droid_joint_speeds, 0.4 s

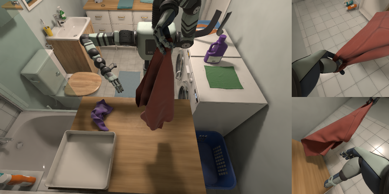R joints 135 96 50 133 26 -2 -91, 450 -228 1159, 43 36 -83, 63 54 56, 81, tips 13 -11 103, 17 86 105, 3 89 105, -11 90 102. L joints 158 -5 58 50 60 -25 -101, 576 29 1543, 71 49 -51, -57 82 -1, 0, tips 20 -59 94, 16 -69 108, 5 -28 99, -10 -56 103. Torso joints 839. Base. Camera 983 -41 1821, -58 -2 -81, -4 100 0

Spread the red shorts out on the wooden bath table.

[0.00, 0.00, 0.00, 0.00, 0.00, 0.00, 0.00, 0.00, 0.000, 0.000, 0.000, 0.000, 0.000, 0.000, 0.000, 0.000, 0.000, 0.000, 0.000, 0.000, 0.00, 0.00, 0.00, 0.00, 0.00, 0.00, 0.00, 1.00, 0.000, 0.000, 0.000, 0.000, 0.000, 0.000, 0.000, 0.000, 0.000, 0.000, 0.000, 0.000, 0.000, 0.000, 0.000, 0.000]
